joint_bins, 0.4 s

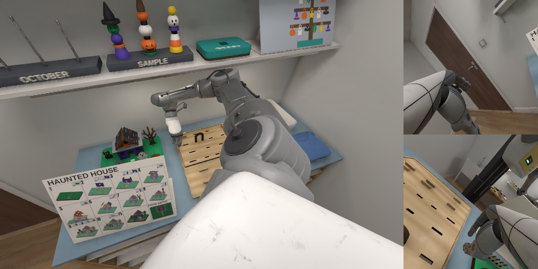R joints 46 67 -65 77 119 -89 -132, 495 -467 914, 0 11 -99, -78 62 7, 7, tips 16 34 134, 17 68 135, 7 47 80, -11 43 71. L joints -10 52 -20 133 -7 -50 57, 520 354 1043, 46 0 -89, -89 1 -46, 104, tips 9 10 133, 25 -112 135, 6 -113 135, -11 -113 131. Torso joints 871. Base. Head -58 47. Camera 96 -69 1570, 36 -58 -73, -85 -53 0

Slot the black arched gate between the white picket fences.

124 133 130 128 128 129 122 18 128 128 128 128 128 128 128 128 128 128 128 128 128 128 128 128 128 128 128 255 128 128 128 128 128 128 128 128 128 128 128 128 128 128 128 128 128 128
